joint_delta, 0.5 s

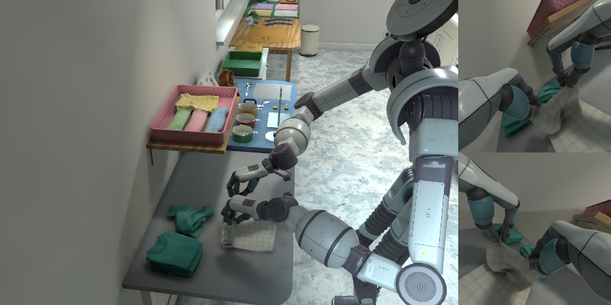R joints 58 28 -80 113 -8 -66 77, 619 117 886, 37 19 -91, 88 24 41, 0, tips 19 46 154, 30 62 155, 5 61 155. L joints 15 50 -23 120 19 -37 35, 614 234 882, 36 -19 -91, -89 23 -40, 0, tips 19 -49 154, 31 -63 155, 6 -62 154. Torso joints 537. Base. Camera 456 1285 1892, 13 -82 -56, -99 -15 -1

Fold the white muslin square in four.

R463509484517422495520500t506535486i498478490m502489494 L425474534518422535510500t505466485i497524489m501509495 B500500500
